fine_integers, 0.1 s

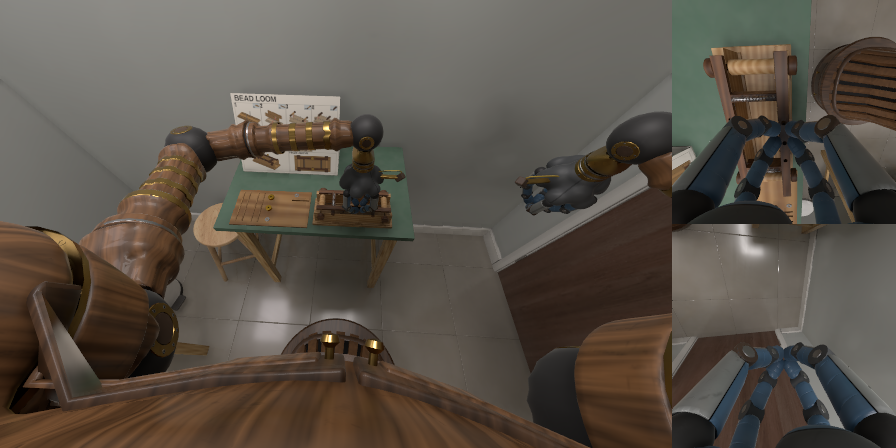R 556 -510 218, 27 -15 -95, 72 -62 31, 5, tips 0 -13 178, 11 0 179, 0 12 178, -12 0 178. L 565 -18 109, -2 -3 -100, -69 -73 4, 13, tips 0 16 177, 17 -2 177, 2 -17 176, -18 3 176. Base. Camera 104 5 731, 52 7 -85, 12 -99 0
55636,-50994,21756,26074,12044,2680,479,0,-1271,17845,1138,-22,17851,-21,1168,17843,-1190,-31,17806,56475,-1831,10912,28822,-11460,-110,1289,0,1579,17694,1745,-248,17667,199,-1670,17618,-1789,268,17628,0,0,0

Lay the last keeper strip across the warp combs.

55633,-50977,21765,26075,12045,2677,0,0,-1052,17739,738,-18,17646,-15,759,17641,-884,-24,17614,56454,-1740,10338,28826,-11452,-111,55,0,1187,17475,1067,19,17308,-1,-1102,17293,-1148,36,17281,9,0,-1
